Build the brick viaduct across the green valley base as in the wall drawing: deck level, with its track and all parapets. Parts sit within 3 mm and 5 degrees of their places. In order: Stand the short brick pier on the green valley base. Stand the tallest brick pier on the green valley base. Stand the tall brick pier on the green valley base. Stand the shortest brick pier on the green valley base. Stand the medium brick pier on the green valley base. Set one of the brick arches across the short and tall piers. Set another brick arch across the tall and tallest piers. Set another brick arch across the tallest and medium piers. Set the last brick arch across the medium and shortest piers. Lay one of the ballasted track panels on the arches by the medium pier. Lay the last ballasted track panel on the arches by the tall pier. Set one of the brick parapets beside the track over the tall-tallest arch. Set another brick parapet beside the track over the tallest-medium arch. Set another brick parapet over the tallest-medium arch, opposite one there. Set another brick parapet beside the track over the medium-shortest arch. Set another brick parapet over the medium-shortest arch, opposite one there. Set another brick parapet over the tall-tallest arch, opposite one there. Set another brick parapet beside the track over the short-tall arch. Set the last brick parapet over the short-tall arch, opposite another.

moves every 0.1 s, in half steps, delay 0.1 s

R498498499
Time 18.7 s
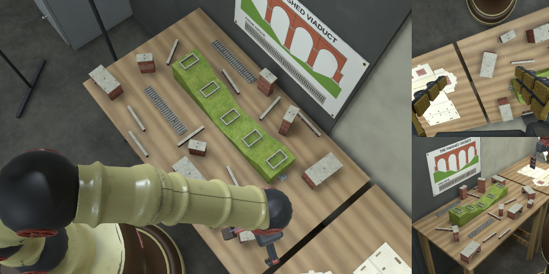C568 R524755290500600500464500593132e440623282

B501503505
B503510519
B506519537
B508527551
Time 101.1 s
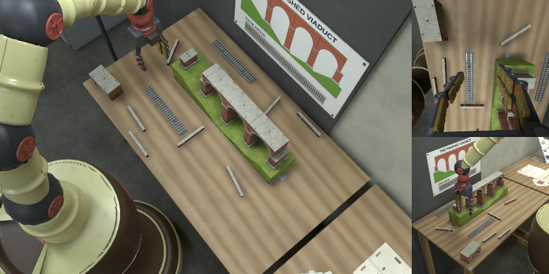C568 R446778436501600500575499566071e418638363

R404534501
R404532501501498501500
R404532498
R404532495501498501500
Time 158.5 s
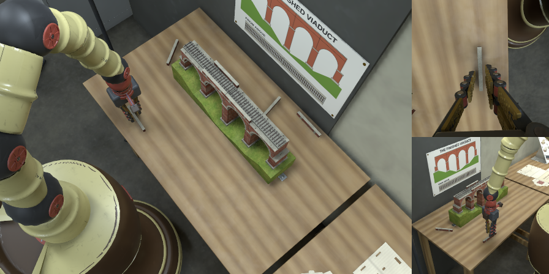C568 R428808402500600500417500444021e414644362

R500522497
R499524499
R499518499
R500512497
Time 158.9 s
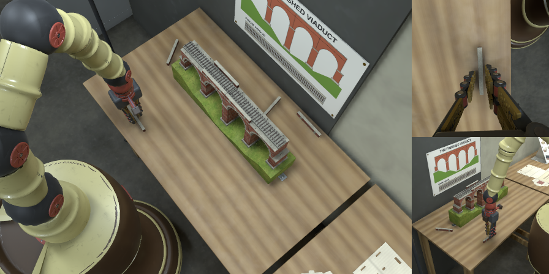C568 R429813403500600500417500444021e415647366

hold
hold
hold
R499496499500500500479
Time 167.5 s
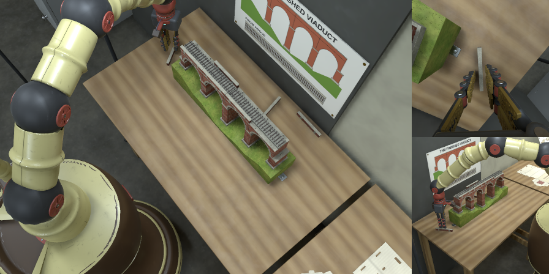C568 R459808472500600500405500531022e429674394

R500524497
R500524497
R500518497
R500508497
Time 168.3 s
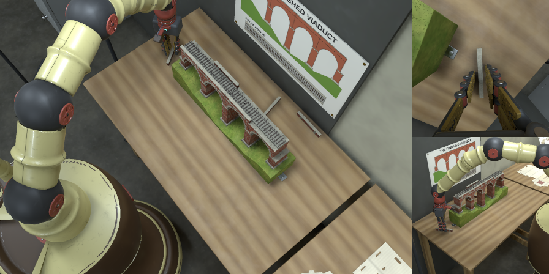C568 R459815472500600500405500531022e429679396

hold
hold
hold
hold
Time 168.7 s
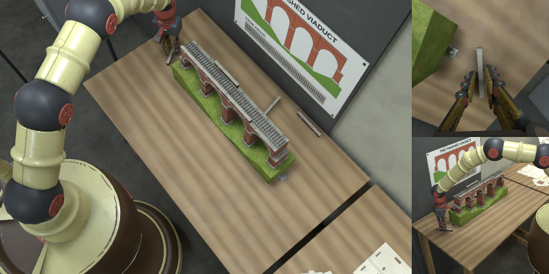C568 R459815472501600500405500531017e429678395

hold
hold
hold
R500492497
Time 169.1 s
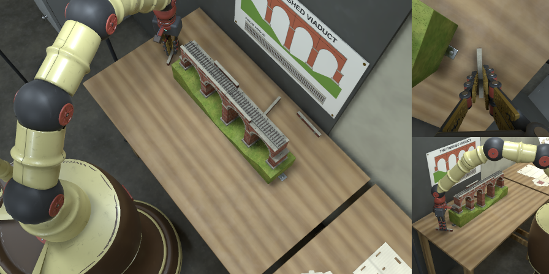C568 R459815472501600500405500531009e429678395

R500478497500496500500
R503458494500492500500
R506432489500488500500
R511414485500480500500
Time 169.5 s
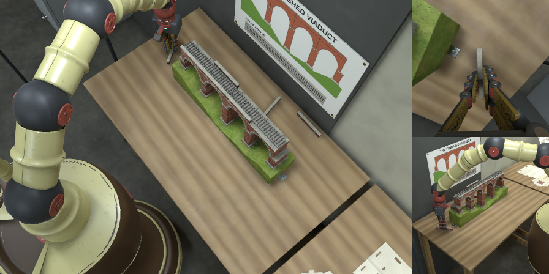C568 R460811471501600501404500528009e429675394

R515402481499474501500
R518398478499472501500
R518398478499470501500
R518398478499470501500
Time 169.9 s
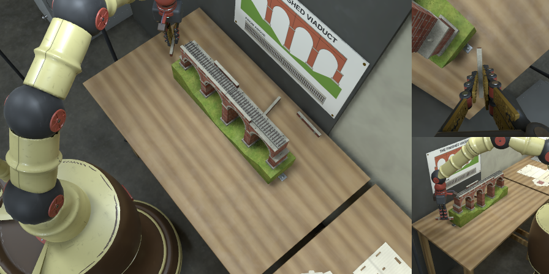C568 R463792468500600501401500511009e429663387

R517396477499472499500
R518396478499474499500
R518402475499474501500
R520414474499472501500
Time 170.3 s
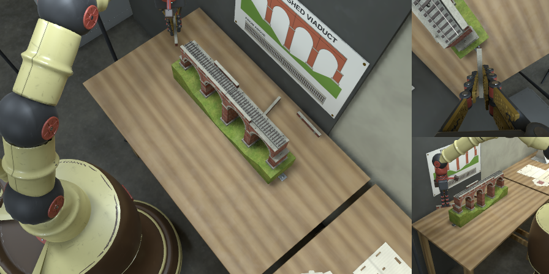C568 R467770464501600501401501490009e427650378

R525434471500470500500
R529456466499468499500
R534478461497466500500
R539492454499466501500
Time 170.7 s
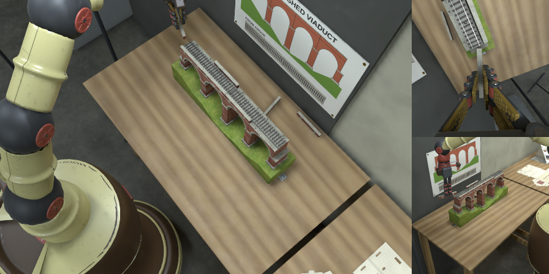C568 R472756458501600501405501468009e428643371

R546496447500466500500
R551496440500470500500
R551504440500476500500
R546512447499484499500
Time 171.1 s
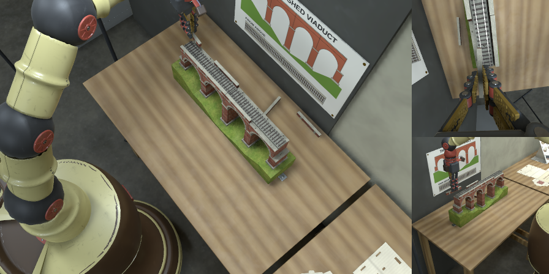C568 R482756447500600501416500445009e432641366

R530520462499490499500
R515520478
R506512492
hold
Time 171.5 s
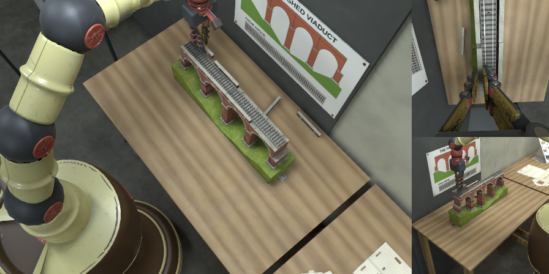C568 R490760439500600500421500438009e435641363

hold
hold
R499496496
hold
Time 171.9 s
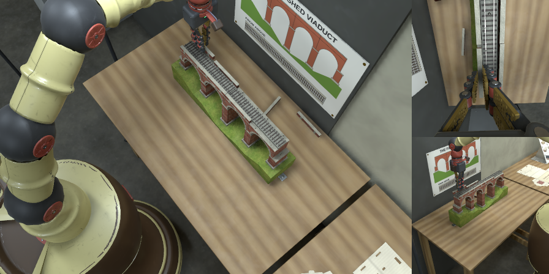C568 R490760439500600500421500438009e435642363

R500502494
R503510492
R505514490
R503510494
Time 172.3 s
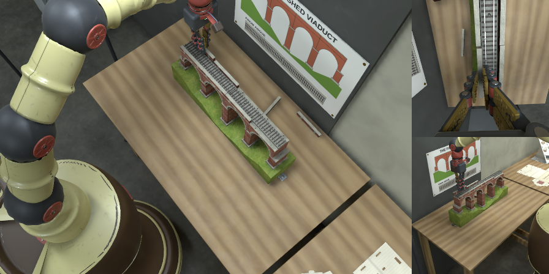C568 R490762438500600500421500438009e436642363

R500506497
R499504496
R499504496
hold
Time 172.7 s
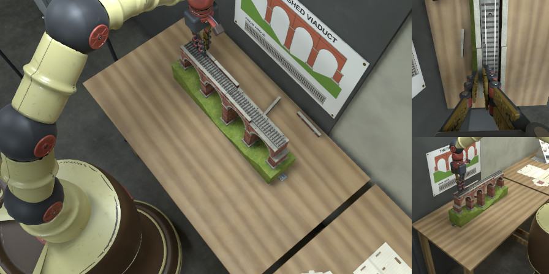C568 R491765438500600500421500438009e436643364

R500500497
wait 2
R499498496500500500510
R499498496500500500509
hold
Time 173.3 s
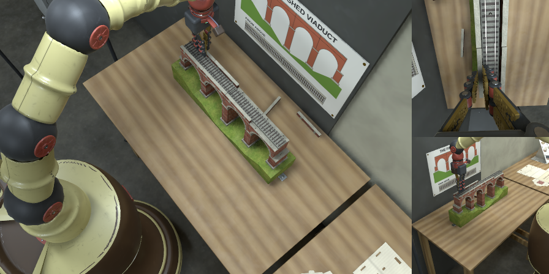C568 R491765438500600501421500438009e437643364

hold
hold
hold
hold
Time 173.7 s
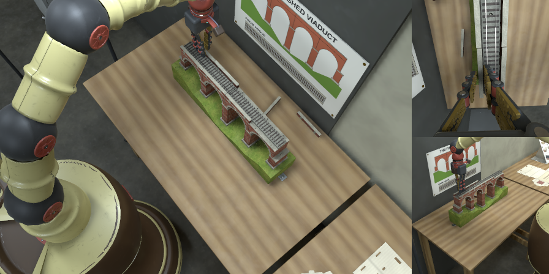C568 R491765438500600501421500438018e437643364

hold
R500496497
R503486497
R510472496500502500504
R530464497501506499500
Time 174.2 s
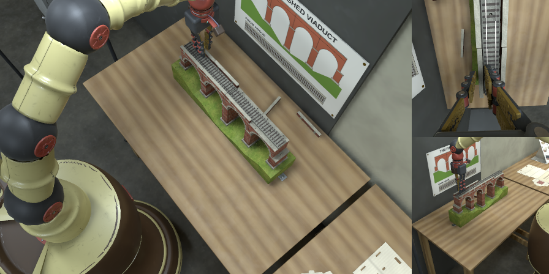C568 R491764438500600500421500438018e437643364

R550468495501510499500
R563496495500512500500
R567526496500512500500
R557556497500510500500
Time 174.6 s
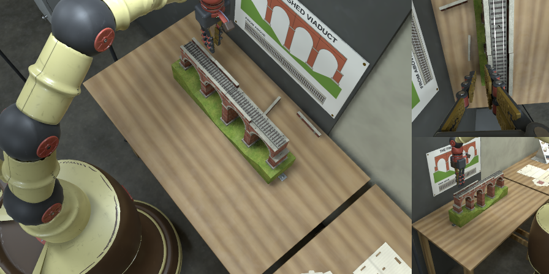C568 R500760438500600501417501444019e441644363

R541574498500508500500
R526588496501506499500
R520592495
R514596495501502499500
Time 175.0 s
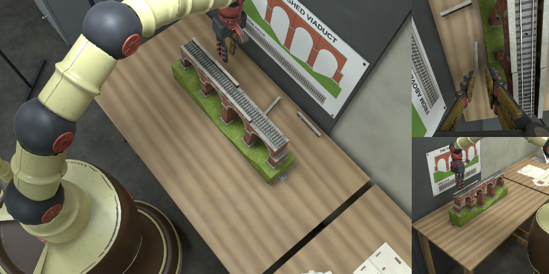C568 R511775438500600500414500449022e450655368

R512596495
R510594496500502497500
R506586497
R500566497501502499500
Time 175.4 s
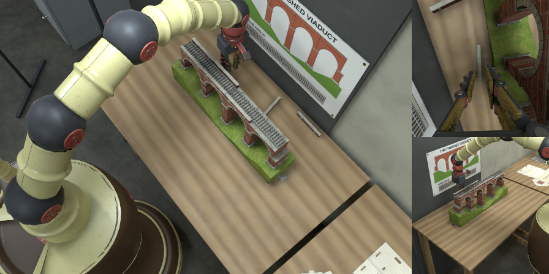C568 R514797438500600500413500450022e456667373

R497544497
R500520497
hold
hold
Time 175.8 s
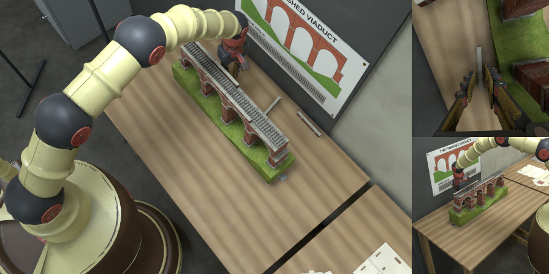C568 R514808438500600500413500451022e458674376

hold
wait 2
R499496499
R499494499
hold
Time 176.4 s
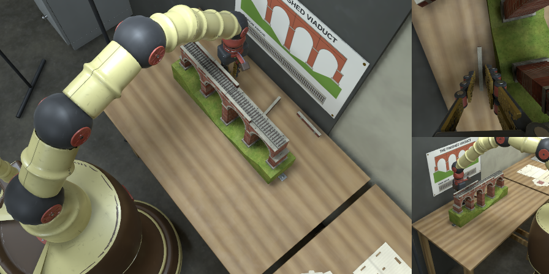C568 R514808438500600500413501451022e458674376

hold
hold
R500506497
R500516497
R500524497
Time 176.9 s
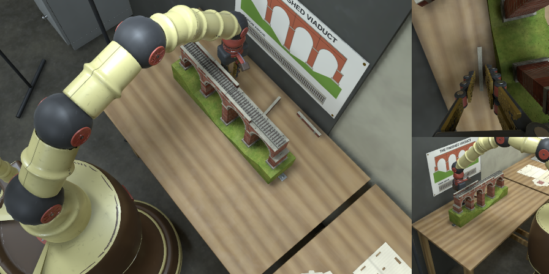C568 R514809438500600500413501451022e458674376

R499524499
R497518497
R497510497
hold
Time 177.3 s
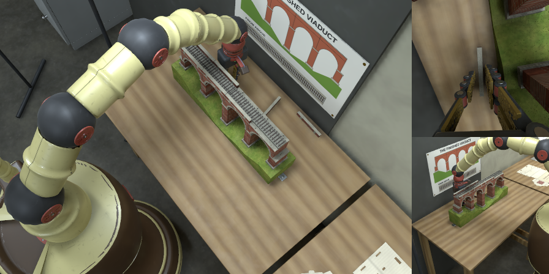C568 R514814438500600500413500451022e459678377

hold
R500496497500500500478
hold
hold
hold
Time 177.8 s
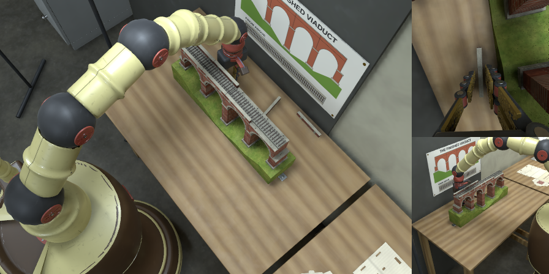C568 R514815438500600500413500451022e459679377

hold
hold
hold
hold
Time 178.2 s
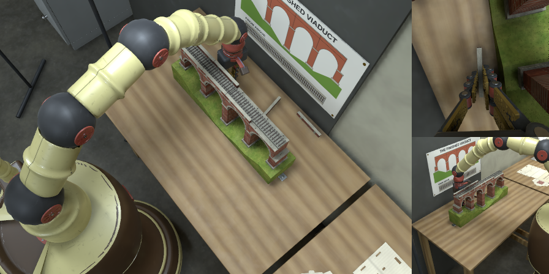C568 R514815438500600500413500451010e459679377

R500494497
R500478497
R500458497
R500434494
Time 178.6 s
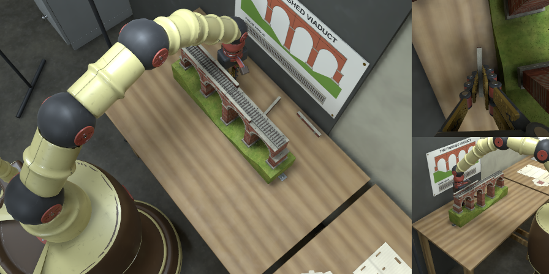C568 R514814438500600500413500451009e459678377

R500416492500498500500
R502402487
R502400482
R505400476499498501500
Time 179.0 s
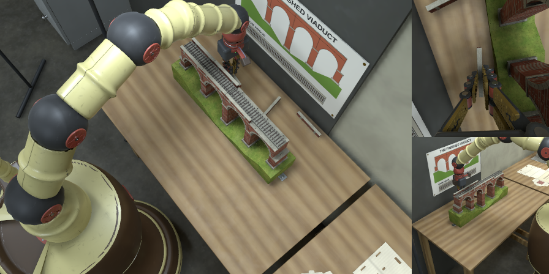C568 R514797437501600501413501450009e456667372

R507404469
R511408458500496500500
R512412448500494500500
R514416441499494501500
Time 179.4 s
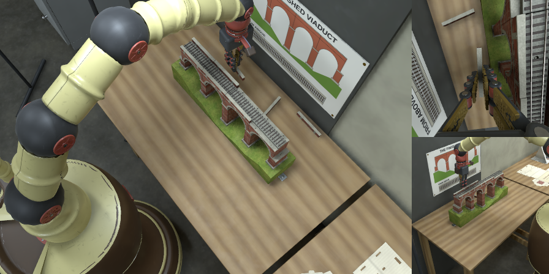C568 R516777431501600501414501449009e452654364

R517422436499496501500
R519434429499494501500
R521446422499492501500
R521462413499492501500
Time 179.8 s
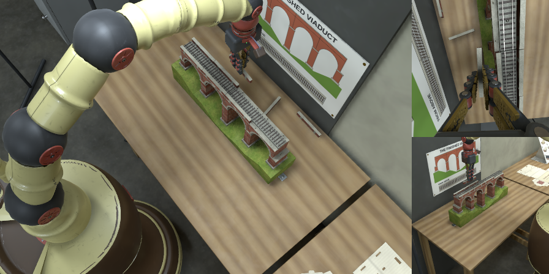C568 R520761417501600501417501445009e449643354

R523478409499492501500
R522498415500492500500
R519512429499494499500
R511518452
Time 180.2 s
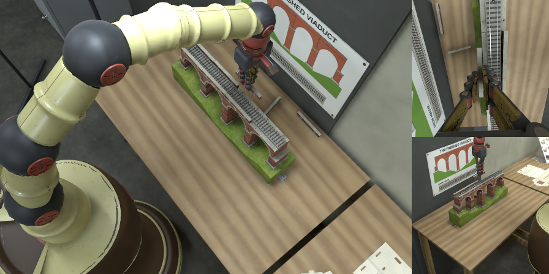C568 R525756399500600501420501440009e449638344

R504520475
R501512489
R499502496500498500500
hold
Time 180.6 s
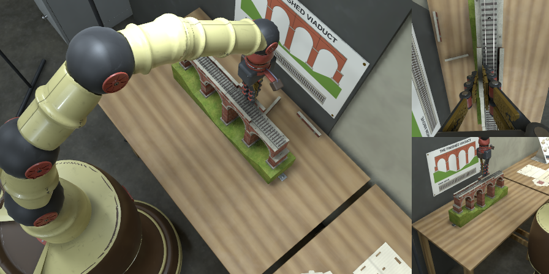C568 R527760392501600500421501439009e450639342

R497496497500500500500
R499498499
R496506501
R493514504
